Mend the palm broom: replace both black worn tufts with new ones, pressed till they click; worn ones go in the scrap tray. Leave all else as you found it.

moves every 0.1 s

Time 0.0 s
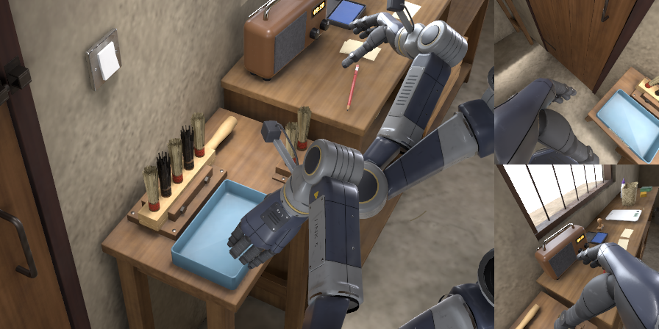C545 R554733571426564522524494597096t515488623i521606624m504606625r487607622l472604602e550745480 L506743460500581558577463552096t515512623i521394624m504394625r487393622l472396602e523711370

R501500500 L501499500
hold
Ri501500500r500489501l500498501
Ri502500500m501500500r500458494l502476507
Rm502500500r502436467l506446496
Rm502500500r503449447l507439468
Ri501500500r502476456l504462454
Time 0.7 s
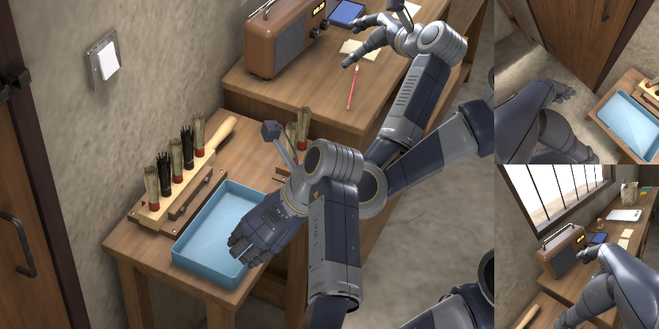C545 R554733570426564522524494597096t515488623i523606624m506606625r489543591l477551598e550745480 L506743460500581558577463552096t515512623i521394624m504394625r487393622l472396602e523711370

Rl502488463
Rl500500483
Rt500501500i500499500m500499500r500501495l501500494
R498500498501499500500t500509501i500488501m500491500
R493502495503497499500t500511501i500485501m500488500
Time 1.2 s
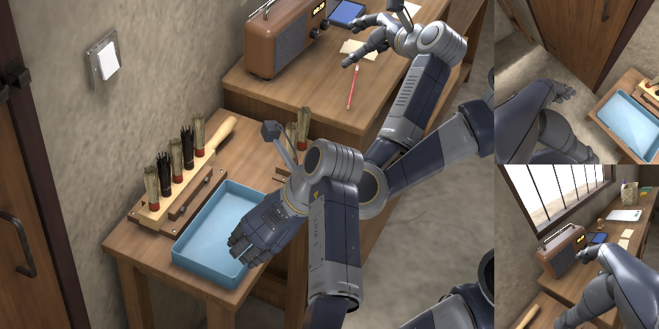C545 R553733570426563522524493597096t515490624i524602625m506604625r490540567l479539560e551746479 L506743460500581558577463552096t515512623i521394624m504394625r487393622l472396602e523711370

R484505491506494497500t500515501i500487500m500488500
R474508486509491496500t500512500i500488500m500488500
R468510483510489495500t500513500i500488500m500488500
R465511481511488495500t500513500i500488500m500488500
R464511481512488495500t500506500i500495500m500488500
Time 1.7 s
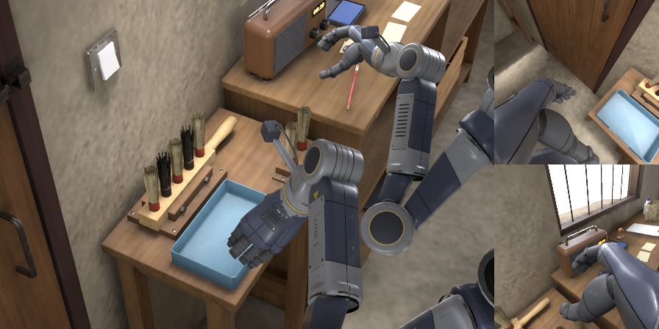C545 R538738563428566520505476597056t515511624i524580625m506584625r490540566l479539559e565761469 L506743460500581558577463552096t515512623i521394624m504394625r487393622l472396602e523711370

R464512481512487494500t500504500i500496500m500495500
R465511481512487494500t500503500m500496500
R465511481512488495500e525519498
R464511481512488495500i500499500e522516501
R464511481512487495500t500508499i500495499m500495499r500500498l500501499e517515505
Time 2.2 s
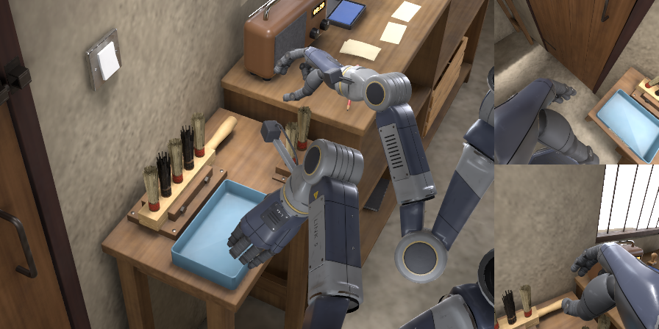C545 R520744553430569519482458589045t515516624i524576625m506577625r490540566l479539559e580774466 L506743460500581558577463552096t515512623i521394624m504394625r487393622l472396602e523711370

R464511481512487495500t500503500i500498500m500498500r500500499l500501500
R464511481512488494500t500500501i500501500m501500500r500499500l500500501
R464511480512488494500t500497500m500502500r500500501
R465511481512487495500t500498500
R465511481512487495500m500501500
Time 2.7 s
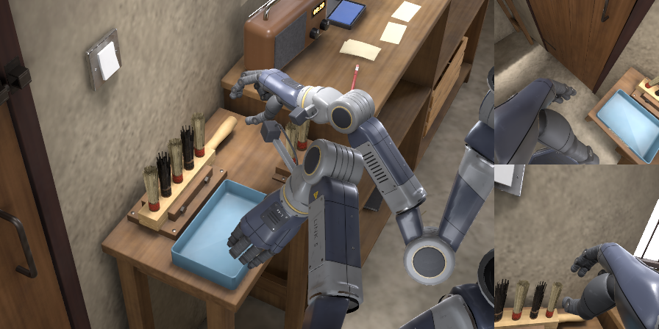C545 R497751542435573519454442567042t515518624i524575625m506575625r490540566l479539560e584779471 L506743460500581558577463552096t515512623i521394624m504394625r487393622l472396602e523711370

R465511481512487495500
R464511480512487495500
R464511481511488495500
R465510481511488495500
R467510482511488495500
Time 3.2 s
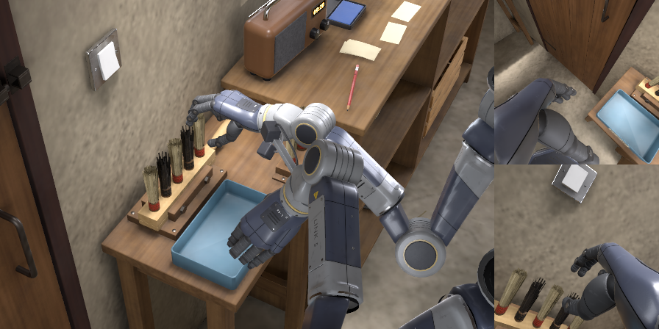C545 R477758531438576520434436540043t515518624i524576625m506576625r490540566l479539560e580779476 L506743460500581558577463552096t515512623i521394624m504394625r487393622l472396602e523711370

R474508486509490497500
R482505491506493498500
R491502495503496499500
R498499498501499500500
hold
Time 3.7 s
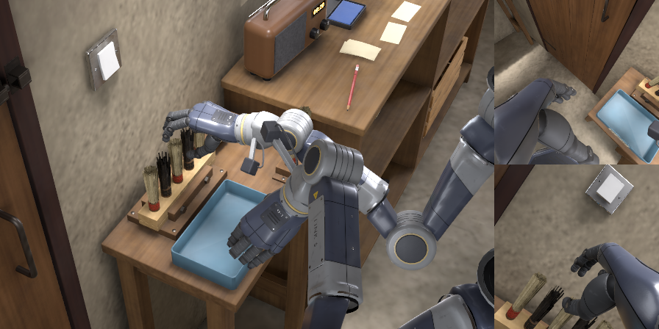C545 R468761526440577521428436526043t515518624i524576625m506576625r490540566l479539560e577778479 L506743460500581558577463552096t515512623i521394624m504394625r487393622l472396602e523711370

hold
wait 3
R502499501
hold
hold
hold
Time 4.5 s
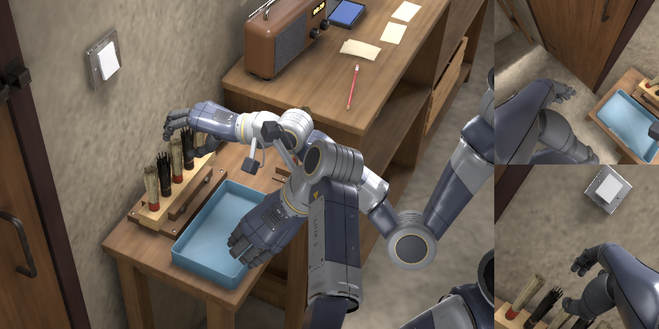C545 R468761526439577521428436526043t515518624i524576625m506576625r490540566l479539560e577778479 L506743460500581558577463552096t515512623i521394624m504394625r487393622l472396602e523711370

R499500501499500497500e493494496
R497501502498500494500e487488496
R494503502496500489500
R492505504495500485500
R490505504494500483500
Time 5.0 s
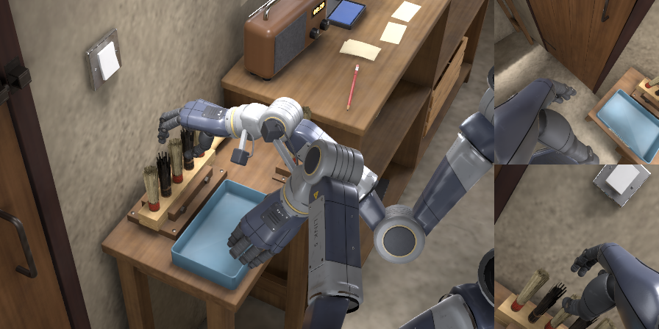C545 R465763527452586517419449529043t515518624i524576625m506576625r490540566l479539560e569771478 L506743460500581558577463552096t515512623i521394624m504394625r487393622l472396602e523711370

R490505504494500482500
R490504504494500482500
R490505504494500482500
R490505504494500482500
R490506504494500483500
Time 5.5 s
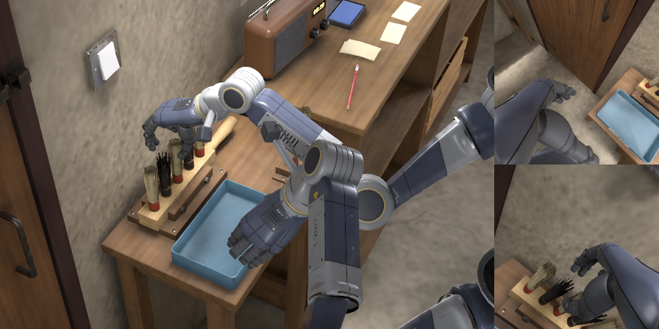C545 R460767529485599506407484533043t515518624i524576625m506576625r490540566l479539560e553753484 L506743460500581558577463552096t515512623i521394624m504394625r487393622l472396602e523711370

R492509504496500487500
R495513503497500491500t500505500i500496500m500496500
R498516501498500496500t500512500i500489500m500488500
R501518500499500499500t500512500i500489500m500488500
R502515500t500511500i500489500m500489500
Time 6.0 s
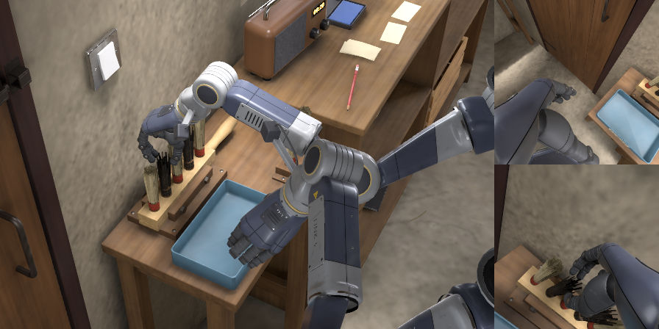C545 R458774530500600500406500534029t515525625i524569625m506569625r490540566l479539560e549748490 L506743460500581558577463552096t515512623i521394624m504394625r487393622l472396602e523711370

R502511500t501506498i499498499m500498498r500500499l500500499
Rt502518494i498492497m499492496r500500497l500500497
Rt504530487i498487495m499487493l501500497
R501501500t504530487i498485495m499486494r500500497
Rt504531486i498482494m500483493r500500497l501501497
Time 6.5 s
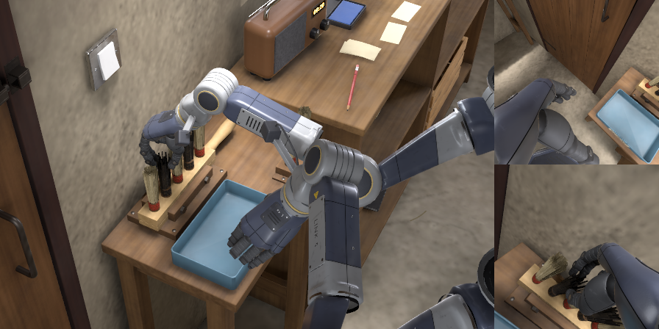C545 R458777530500600500406500534019t515531623i524566625m506566624r490540563l479539557e550749490 L506743460500581558577463552096t515512623i521394624m504394625r487393622l472396602e523711370

R501500500
R501498500r500500497
R501494500t504531486m499483493r500500497l500500498
R501487500
R502479499r500501497l500500498
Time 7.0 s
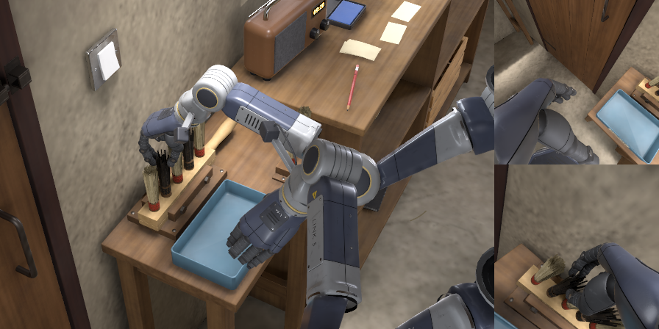C545 R458774530500600500406500534019t515531623i525565625m506566625r490540559l479540553e549748490 L505743460500581558577463552096t515512623i521394624m504394625r487393622l472396602e523711370

R507477497e496490495
R512483495
R520488490499500500500t504530487r500501499l500501499 L501500500
R526492487498501501500
R527498488494502503500
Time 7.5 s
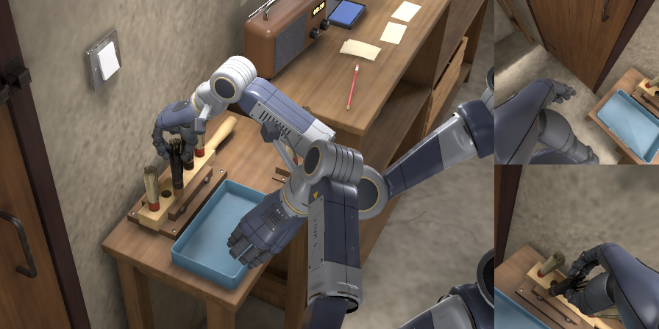C545 R467767525498600498406499535019t515531624i525565625m506565625r490542557l478541552e551749483 L506743460500581558577463552096t515512623i521394624m504394625r487393622l472396602e523711370

R525502490490504505500m500484494r499501499l500501499
R521506493487506506500
R518508495486506507500
R517509495485506507500t504529488i497484495r500501500
R517508495485506507500
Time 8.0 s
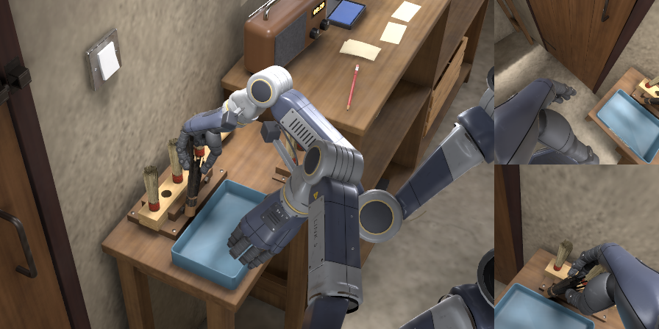C545 R476770520483595474411497545019t516531624i525565625m507566625r490543556l478542551e558758476 L506743460500581558577463552096t515512623i521394624m504394625r487393622l472396602e523711370

R517508495485507508500e513509488
R517508495485507508500t503528489m498485494
R518509494485506508500
R517509495485506507500t503527489
R516509495486506507500i497485495m500486494
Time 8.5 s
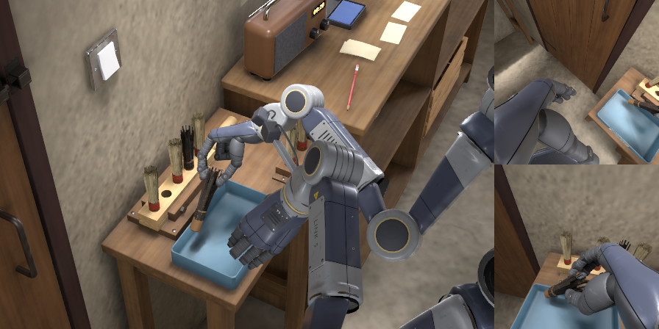C545 R485775516465581452418498557019t516531624i524565625m505565625r490543556l478542551e566764470 L506743460500581558577463552096t515512623i521394624m504394625r487393622l472396602e523711370

R515508495487506507500t503527489
R512506496490504505500
R508503498494503503500
R504501500497501502500
R502500500
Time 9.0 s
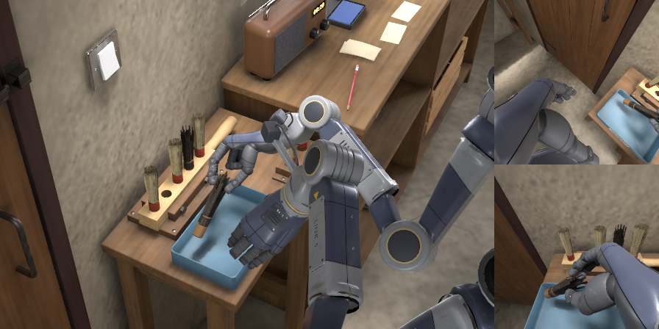C545 R488777514456571445421499562019t516531624i524565625m506565625r490543556l478542551e573768467 L506743460500581558577463552096t515512623i521394624m504394625r487393622l472396602e523711370

hold
hold
R502503501499500500500
R503508502497500502500
R503515503495500504500t501527489e505505501
R504521504494500505500e507507502
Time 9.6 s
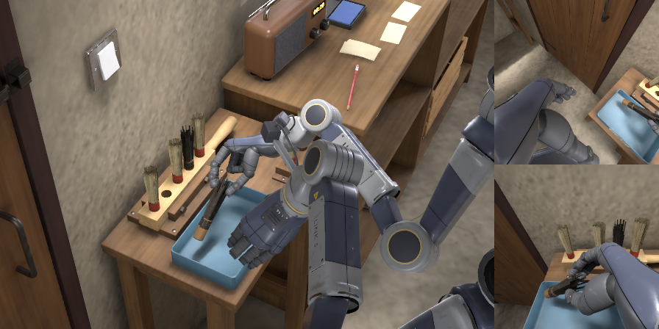C545 R489781515454567442421500562019t516531624i524565625m506565625r490543556l478542551e574769467 L506743459500581558577463552096t515512623i521394624m504394625r487393622l472396602e523711370

R505524505493500506500e508510504
R505525506492501506500
R505525506492501506500
R505523505493500505500t501521493i498488496m500490496
R504517504495500504500t500507498i499496499m500496499
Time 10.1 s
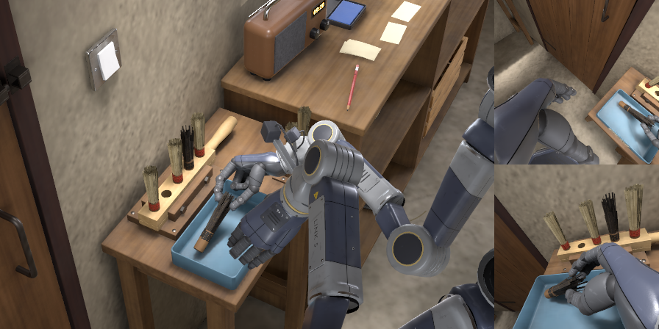C545 R491794517447553434422500562019t515531624i524565625m506565625r490543556l478542551e579775470 L506743460500581558577463552096t515512623i521394624m504394625r487393622l472396602e523711370

R503510503497500503500t500499500i500501500m500501500
R502505502t500498500i500502500m500502500
Rt500498500i500504500m500503500
Rt500497500i500504500m500504500
Rt500489500i500510500m500510500r500498503l501498504
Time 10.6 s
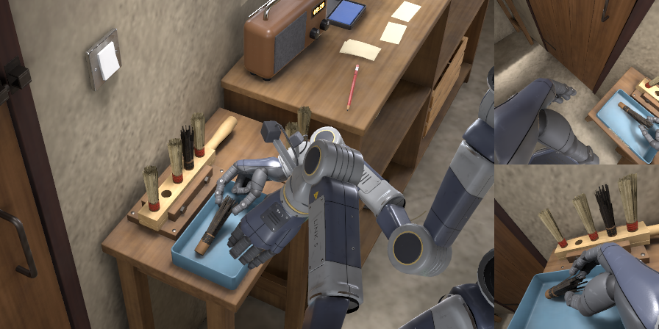C545 R491796518446550432422500562027t515527624i524569625m505569625r490543556l478542551e579776471 L506743460500581558577463552096t515512623i521394624m504394625r487393622l472396602e523711370

Rt500491500i500507500r500497504l500499503
Rm501505500r500499505l501498506
R501499499r500500503l500499503
Rr500500502l500500503
R501500499r500500502l500500502
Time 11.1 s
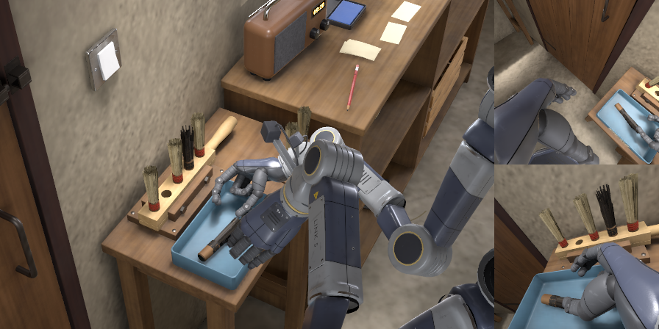C545 R491796518446550432422500562043t515518624i524576625m506576625r490541562l478540557e580776471 L506743460500581558577463552096t515512623i521394624m504394625r487393622l472396602e523711370

Rr500500502
Rr500500502
Rr500500502l501500501
Rr500500502
hold
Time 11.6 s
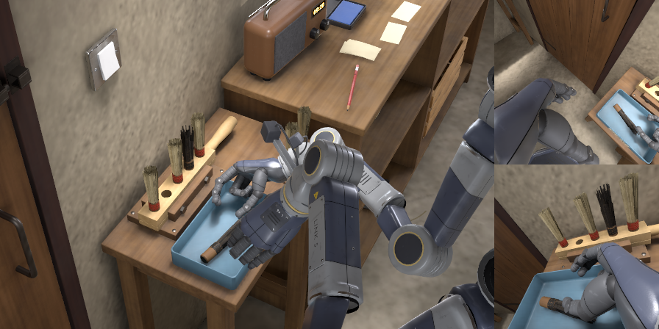C545 R491797517446550432422500562043t515518624i524576625m506576625r490541565l479540559e580776471 L506743460500581558577463552096t515512623i521394624m504394625r487393622l472396602e523711370

Rl500500501
R502496502501500499500
R504491505503500498500
R508482509507500496500
R513472514511499494500
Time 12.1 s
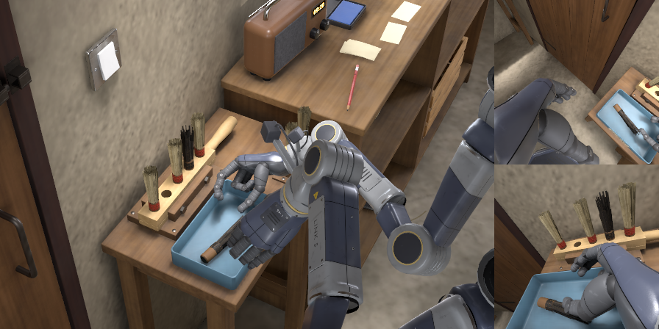C545 R492794519447554434422499562043t515518624i524576625m506576625r490541566l478539560e579776471 L506743460500581558577463552096t515512623i521394624m504394625r487393622l472396602e523711370

R516465517514499492500e485493508
R518463519515498491500e481491510
R518464520515498491500e480491514
R519468521516499491500e481492516
R520475522516499491500e484494516
